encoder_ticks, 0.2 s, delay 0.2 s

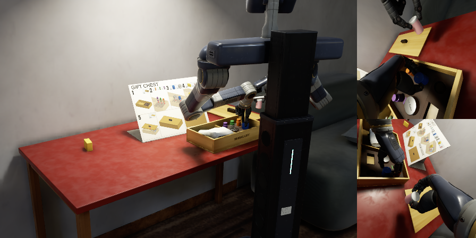R joints 57 56 -54 79 83 -93 -59, 504 -278 910, 2 6 -100, 36 93 6, 24, tips 16 25 125, 24 63 126, 5 64 125, -10 42 56, -22 42 51. L joints -5 49 -78 90 12 -81 65, 416 -148 823, 5 -3 -100, -93 38 -5, 33, tips 15 -20 125, 23 -69 126, 6 -68 125, -11 -43 56, -22 -42 51. Torso joints 543. Base. Camera -1209 824 1452, 89 -33 -31, -34 -94 0
2697,2686,1435,2948,2993,990,1377,24,16,25,125,24,63,126,5,64,125,-10,42,56,-22,42,51,1991,2603,1164,3075,2185,1122,2786,33,15,-20,125,23,-69,126,6,-68,125,-11,-43,56,-22,-42,51,543,0,0,2048

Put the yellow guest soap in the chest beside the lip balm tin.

2697,2686,1435,2949,2993,990,1377,9,16,38,122,23,58,124,5,58,123,-10,42,56,-21,41,51,2019,2638,1204,3161,2229,1034,2757,58,15,-10,125,23,-83,126,6,-83,125,-11,-41,62,-22,-39,55,543,0,0,2048
